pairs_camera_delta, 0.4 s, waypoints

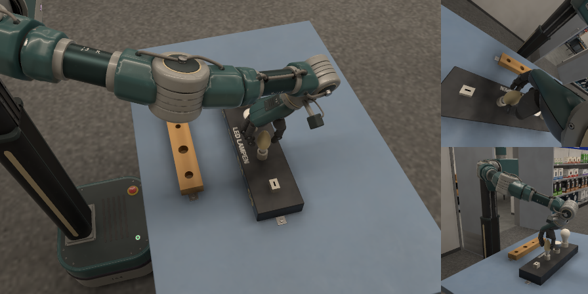R 107 -19 942, 2 58 81, -100 3 1, 39, tips 15 20 124, 24 74 126, 6 74 125, -9 40 66, -21 39 60. Base. Camera 874, -2 -59 -81

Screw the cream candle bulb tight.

position x=+0 y=+0 z=+0 grip=-12 thumb thumb_x=-1 thumb_y=+1 thumb_z=+0 index index_x=+0 index_y=-10 index_z=+0 middle middle_x=+0 middle_y=-9 middle_z=+0 ring ring_x=+0 ring_y=+0 ring_z=-1 little little_x=+0 little_y=+0 little_z=+0 | base forward=+0 left=+0 turn_left=+0.0
